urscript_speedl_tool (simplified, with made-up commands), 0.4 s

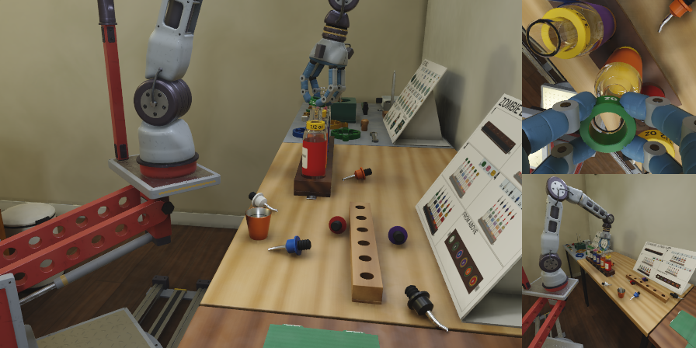R 147 180 1148, -20 98 4, 70 17 -69, 16, tips 20 -16 146, 18 16 146, -18 16 145, -18 -18 146. Base. Camera 400, 0 31 95, 100 1 0

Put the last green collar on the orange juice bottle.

speedl(in_tool([-0.001, 0.001, 0.009, -0.38, 0.25, 0.00]), a=5)
rq_move(254)
set_thumb([0.000, 0.000, 0.000])
set_index([0.003, 0.001, 0.000])
set_middle([0.003, -0.001, 0.000])
set_ring([0.003, 0.000, 0.000])
set_base([0.000, 0.000, 0.000])
